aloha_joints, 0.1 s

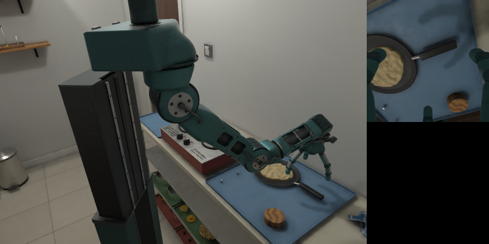R joints -33 39 68 30 -80 131, 506 345 131, 0 -1 -100, -11 -99 1, 146, tips 0 -82 153, 70 41 153, -70 41 153. Torso joints 771. Base. Camera 257 -546 789, -25 85 -46, 97 24 -7
[-0.584, 0.675, 1.189, 0.522, -1.402, 2.294, 0.99, 0.000, -0.082, 0.153, 0.070, 0.041, 0.153, -0.070, 0.041, 0.153, 0.771, 0.000, 0.000, 0.000]

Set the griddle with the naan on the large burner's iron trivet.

[-0.579, 0.676, 1.051, 0.483, -1.237, 2.312, 0.99, 0.000, -0.082, 0.153, 0.070, 0.041, 0.153, -0.070, 0.041, 0.153, 0.771, 0.000, 0.000, 0.000]
